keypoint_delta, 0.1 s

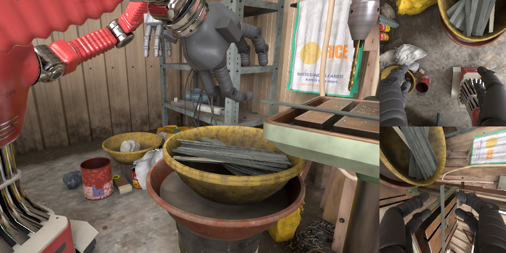R 98 37 431, 63 55 54, 41 -83 37, 49, tips 18 -32 147, 18 32 147, -18 32 147, -18 -32 147. L -113 -5 925, 0 100 0, -22 0 -98, 126, tips 18 73 147, 18 -73 147, -18 -73 147, -18 73 147. Camera 795, 0 29 96, 100 1 0

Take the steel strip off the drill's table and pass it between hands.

R508536502523460522500481501t500510500i500490500m500490500r500511500 L500500500503500511498500488t500490500i500510500m500510500r500490500
